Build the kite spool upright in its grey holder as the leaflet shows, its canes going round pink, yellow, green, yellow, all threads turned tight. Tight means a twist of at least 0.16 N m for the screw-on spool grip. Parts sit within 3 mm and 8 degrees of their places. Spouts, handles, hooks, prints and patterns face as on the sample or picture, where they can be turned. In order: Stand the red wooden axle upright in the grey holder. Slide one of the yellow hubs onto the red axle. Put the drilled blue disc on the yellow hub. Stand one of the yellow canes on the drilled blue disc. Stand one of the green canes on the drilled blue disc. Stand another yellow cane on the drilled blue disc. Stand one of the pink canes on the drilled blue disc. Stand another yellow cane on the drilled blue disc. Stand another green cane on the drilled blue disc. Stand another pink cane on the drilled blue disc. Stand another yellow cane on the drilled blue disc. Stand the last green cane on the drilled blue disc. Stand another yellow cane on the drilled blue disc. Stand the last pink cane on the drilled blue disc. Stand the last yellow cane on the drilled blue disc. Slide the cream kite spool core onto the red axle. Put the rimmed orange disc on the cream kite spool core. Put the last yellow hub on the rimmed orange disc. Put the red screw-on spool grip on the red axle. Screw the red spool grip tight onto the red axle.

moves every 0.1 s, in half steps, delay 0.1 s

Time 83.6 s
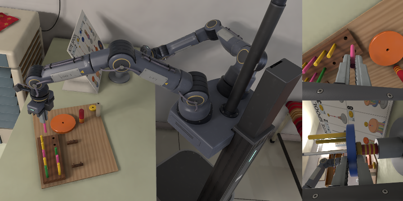C544 R501751584413500450500600500014e616707615 L423744456500600500530500596008e496655461

L579472585500492500500
L577474584
L577474587501494499500
L576474583501492499500
L575474581500492500500
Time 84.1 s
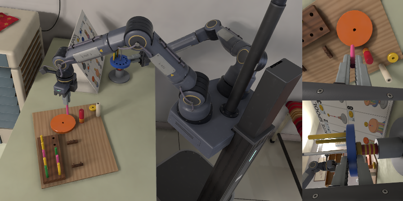C544 R500751584413500450500600500014e616707615 L442737479499600500524500597008e509636468

L572474584500494500500
L573474588499494499500
L572474590500494497500
L569476590501494499500e526482514
L568478591500492500500
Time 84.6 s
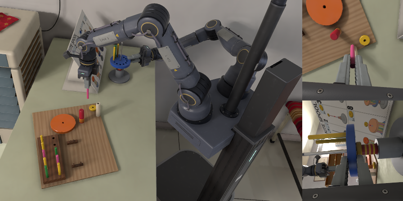C544 R501751584413500450500600500014e616707615 L461730501500600500518500598008e520627474

L566480593500492500500
L562480594500492500500
L561482595501494499500
L559482600501494499500
L554484600501492501500
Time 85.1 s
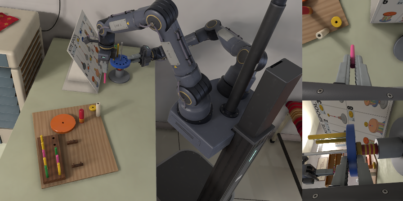C544 R501751584413500450500600500014e616707615 L479725528500600500511500599008e526624482

L549486601501492501500
L549488604500492500500
L545488606500492500500
L541490604500492500500
L541490604501492499500
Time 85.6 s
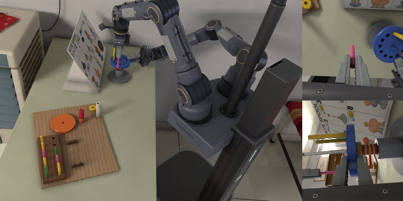C544 R501751584413500450500600500014e616707615 L490722552500600500504500600008e527625494

L541492607503492500500
L539492606501492501500
L534494603500492500500
L505506581500494500500
L474518555503496500500
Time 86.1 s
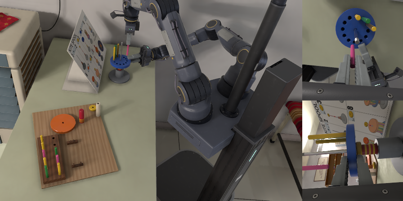C544 R501751584413500450500600500014e616707615 L500720580500600500497500600008e530633513

L454526525
L451524505501498501500
L467516496
L487504496
hold
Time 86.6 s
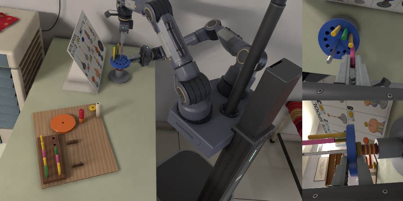C544 R501751584413500450500600500014e616706615 L491726588500600500494500600008e526642521

hold
hold
hold
L500500497
hold
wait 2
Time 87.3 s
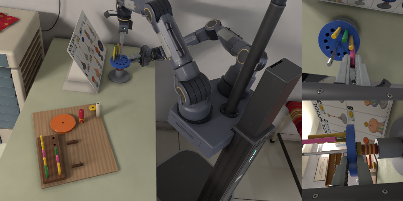C544 R501751584413500450500600500014e616706615 L490726587499600500494500600008e526642521

L503512497499500499500
L503524497
L501528499
L500520497
L500516497
L501516499
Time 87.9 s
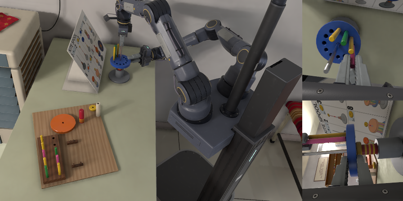C544 R501751584413500450500600500014e616706615 L490731587500600499494501600008e525644522

L501516499
L503516497
L501512496
R501496499
hold
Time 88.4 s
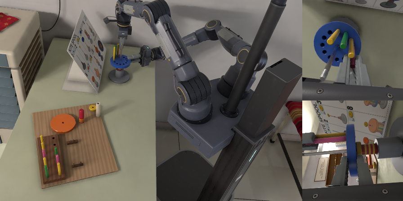C544 R501751584413500450500600500014e616707615 L490734587500600500494500600008e524645523

hold
L501498499
hold
hold
hold
hold
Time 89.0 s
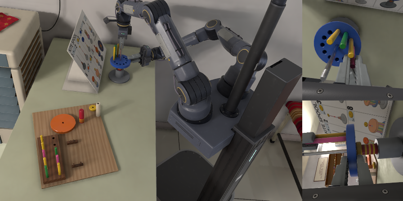C544 R501751584413500450500600500014e616706616 L490734588500600500494500600008e524645523

hold
hold
hold
hold
L501498499500500500516
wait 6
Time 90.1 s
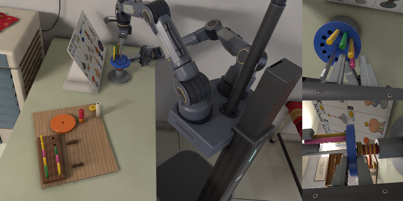C544 R501751584413500450500600500014e616706616 L490734588500600499494501600024e524645523

hold
L501486499
L501462496
L501434496
L501412499
L501408482500498500500
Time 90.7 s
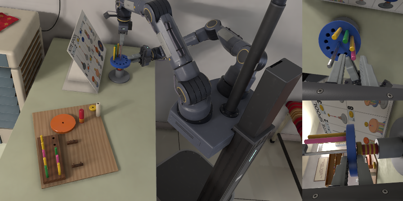C544 R501751584413500450500600500014e616706616 L490724587500600500494500600024e525643521

L501426448500490500500
L500454414500482500500
L503486394500480500500
L503506383499478499500
L501512384499476499500
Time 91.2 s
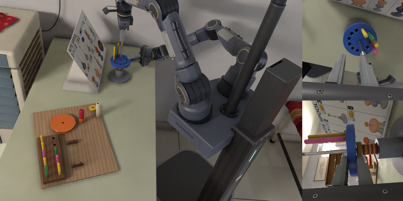C544 R501751584413500450500600500014e616706616 L491712566500600500480500598024e529627503

L500512383500476500500
L499510384500476500500
L494512383500476500500
L489514383500476500500
L482516390499478499500
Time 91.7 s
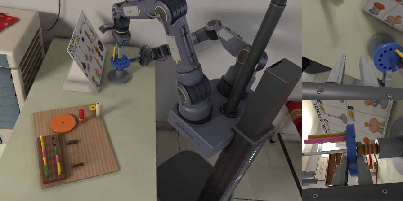C544 R501751584413500450500600500014e616706615 L489716539500600500461500592024e532620486

L473520387499478499500
L463522392499478501500
L458522392499478501500
L451524396500480500500
L446526400500480500500
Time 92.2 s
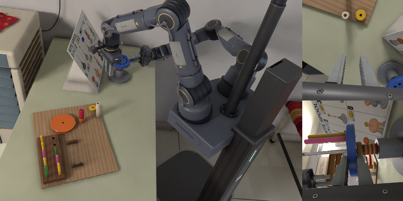C544 R501751584413500450500600500014e616706615 L480721511500600500444500583024e534618474

L441526406499480501500
L437528407499482501500
L434530410500482500500
L432530415500482500500
L427530415499482501500
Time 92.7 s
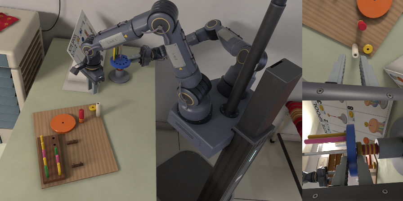C544 R501751584413500450500600500014e616706615 L461730484501600500429501571024e523624472

L427530417499484501500
L425530416500484500500
L424530417501484501500
L424530420500484503500
L426530422499484501500
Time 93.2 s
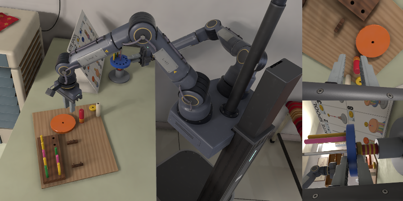C544 R501751584413500450500600500014e616706615 L443738465501600500420500561024e510635472

L426530422499484501500
L428530422499484501500
L433528426500484503500
L444522440501488501500
L463514458501492501500
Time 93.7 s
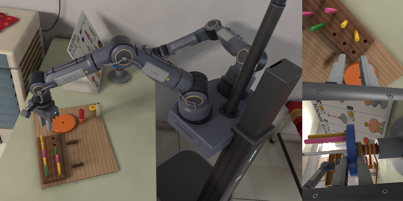C544 R500751584413500450500600500014e616706615 L424746445501600500413501549024e495655465

L484504482499496501500
hold
hold
hold
hold
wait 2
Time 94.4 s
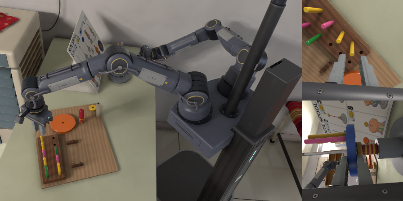C544 R501751584413500450500600500014e616706615 L421747441501600500411501546024e492663462

L504496501
hold
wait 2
L503514500
L504530501501500501500
L506536500
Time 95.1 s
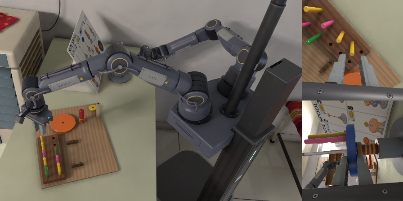C544 R501751584413500450500600500014e616706615 L421748442500600500411501546024e492663462

L504532499
L503532500
L501530501
L501516501
L503504500
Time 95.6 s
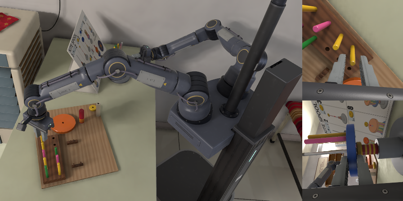C544 R501751584413500450500600500014e616706615 L421758442500600500411500546024e490668462

hold
L503498500500500500476
L503498500
hold
hold
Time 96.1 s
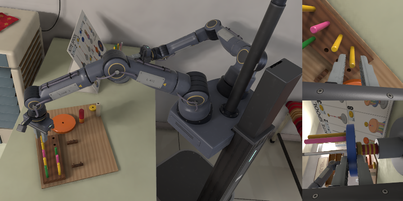C544 R501751584413500450500600500014e616706615 L421759442500600500411500546024e490668462

hold
hold
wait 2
L503472500
L506448503
L513430515500504500500
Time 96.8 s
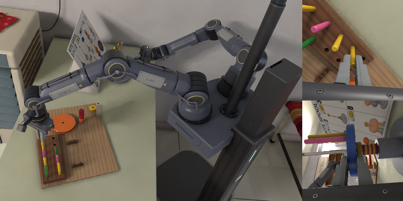C544 R500751584413500450500600500014e616706615 L421757442500600500411500546008e491667462

L524432535500510500500
L540446562500520500500
L555462584500528500500
L559476594500530500500
L561480595500530500500
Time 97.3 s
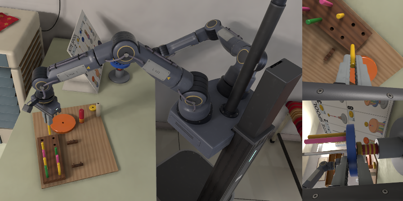C544 R501751584413500450500600500014e616706615 L428743454500600500418500557008e498650468

L562480597501532499500
L562480597501532499500
L561480595500530500500
L561480595500530500500
L561480598500532500500
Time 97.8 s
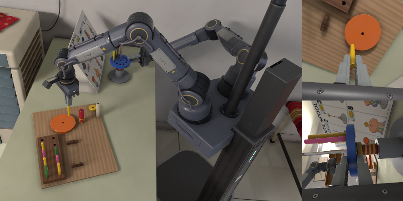C544 R501751584413500450500600500014e616706615 L444738479500600500437500578008e509636475

L562480597500532500500
L562480597500532500500
L562480597500530500500
L561482598499530499500
L561480595500530500500
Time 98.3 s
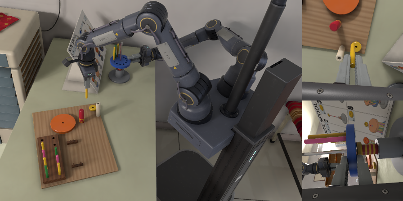C544 R501751584413500450500600500014e616706615 L459733504500600500462500592008e519628481

L559480594501530499500
L561480595501532499500
L562482597500532500500
L561482595500530500500
L562480597500530500500e507504532
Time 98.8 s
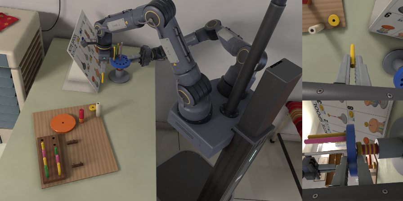C544 R501751584413500450500600500014e616706615 L474729529500600500489500599008e524625488

L559482594500530500500
L561482595500532500500
L562482597501532499500
L559480594501530499500
L559480594500530500500
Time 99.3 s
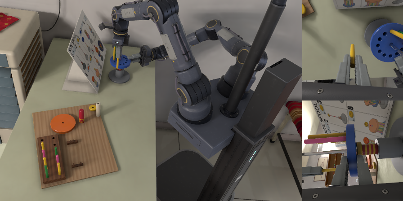C544 R501751584413500450500600500014e616706615 L490724555500600500517500599008e527627498

L559482597500532500500
L553486594501530501500
L522500583501524501500
L487514568501516499500
L462524547501508499500
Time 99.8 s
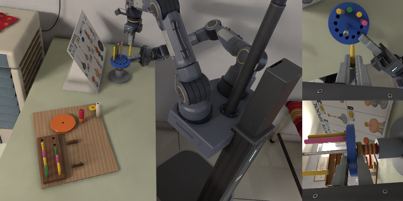C544 R501751584413500450500600500014e616706616 L502721579500600499542501591008e530632512

L457524530
L473514513
hold
L500498497
hold
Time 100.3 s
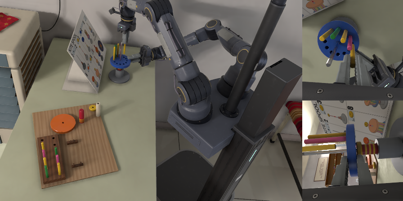C544 R501751584413500450500600500014e616706616 L495726587500600500545500589008e526640520

hold
hold
L501500499
hold
L500500497
hold
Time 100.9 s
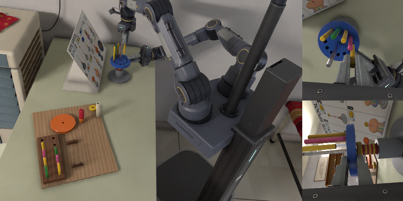C544 R501751584413500450500600500014e616706616 L495726587500600500545500589008e526640520

hold
hold
L503510497
L504524496
L504528496
L503522497500500500500
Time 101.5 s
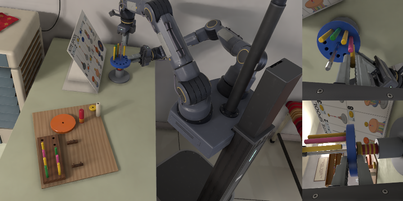C544 R501751584413500450500600500014e616706616 L495730587500600500545500589008e526641520

L503518497
L501516499
L501516499
L500516497
L500512497
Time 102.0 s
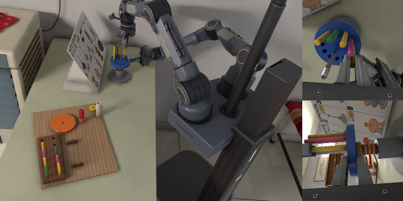C544 R501751584413500450500600500014e616706616 L495734587500600500545500589008e525643521

hold
hold
L501498499
hold
hold
hold
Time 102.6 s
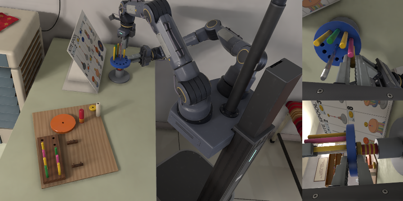C544 R501751584413500450500600500014e616706616 L495734587500600500545500589008e525643521

hold
hold
hold
hold
hold
L501498499500500500516
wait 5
L501486499
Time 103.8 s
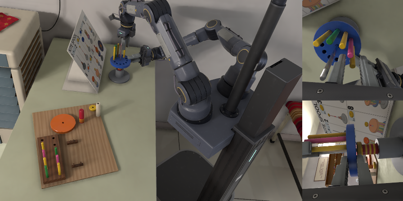C544 R501751584413500450500600500014e616706616 L495734587500600500545500589024e525643521

L501462499
L501434499
L503410497
L493410482
L475432454500498500500
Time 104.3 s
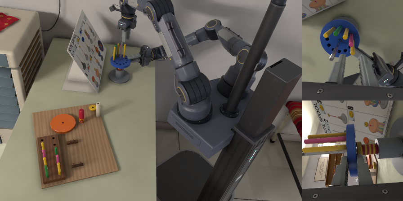C544 R501751584413500450500600500014e616706616 L495719586500600500545500589024e527639518

L457464427
L447496409
L444516403500498500500
L441522400500496500500
L442520402
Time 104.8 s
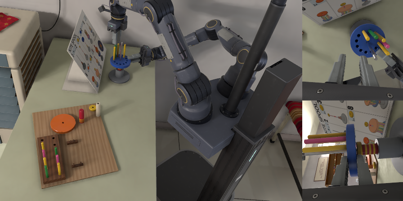C544 R501751584413500450500600500014e616706616 L483715566500600500544500590024e524632505

L442520402499496501500
L442522399
L444522400500498500500
L445520399500498500500
L448520396500496500500
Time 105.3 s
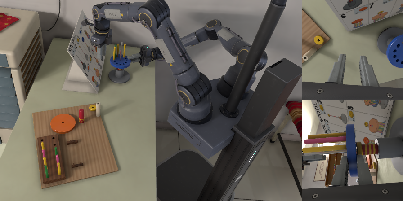C544 R501751584413500450500600500014e616706616 L467721540500600500541500591024e520630492

L452522397
L456522396500498500500
L459522396499496501500
L462522393
L465522393500498500500
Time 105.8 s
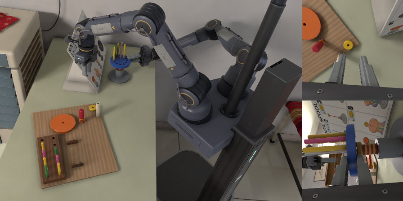C544 R501751584413500450500600500014e616706616 L455727513500600500539500592024e516631481

L468522390500498500500
L470522390500496500500
L473522390
L477524389499496501500
L480524389
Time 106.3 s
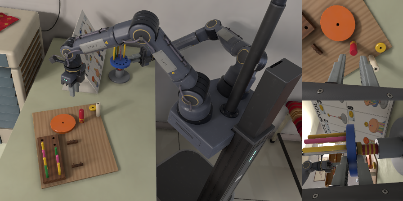C544 R501751584413500450500600500014e616706615 L446734484501600500537500593024e512633471

L483522391501496501500
L486522388
L489524386500496500500
L490524387
L490524390499498501500
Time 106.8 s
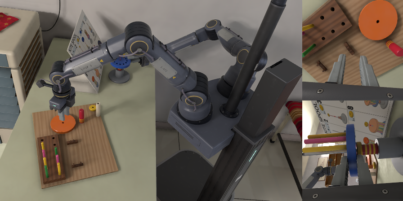C544 R501751584413500450500600500014e616706615 L441740455501600500533500594024e508639461

L492522386499496501500
L495520400
L495516417
L496510443
L500504475
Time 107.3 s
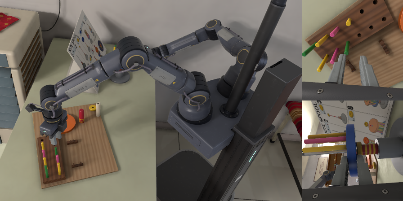C544 R501751584413500450500600500014e616706615 L439746429500600500532500595024e503648450

hold
L501498501
hold
L503506500500498500500
L503522500
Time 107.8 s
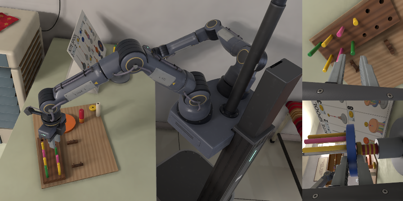C544 R501751584413500450500600500014e616706615 L438747428500600500532500595024e503648450

L504534501
L501536501
L501534501
L503534500
L503526500
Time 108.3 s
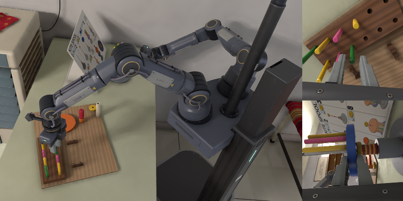C544 R501751584413500450500600500014e616706615 L438756428500600500531500595024e500652449

hold
hold
hold
L503498500500500503476
hold
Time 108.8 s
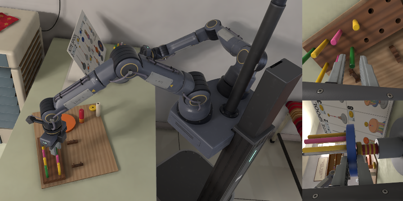C544 R501751584413500450500600500014e616706615 L438758428500600500531500595024e499654449

L503496500500500500500
hold
hold
hold
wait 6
L504472501
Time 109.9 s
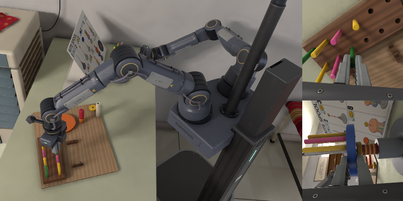C544 R501751584413500450500600500014e616706615 L438758428500600500531500595008e499654449

L506448503
L512430517500502500500
L522430538500504500500
L533446566500508500500
L545466589500512500500
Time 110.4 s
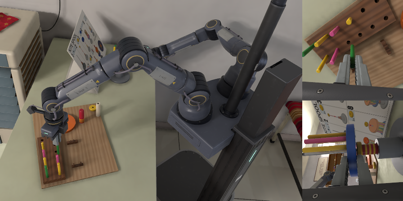C544 R501751584413500450500600500014e616706615 L440746432499600500532500595008e505645451

L549476601500514500500
L552478604500514500500
L552480601501514499500
L549482601501514499500
L551480605501514499500
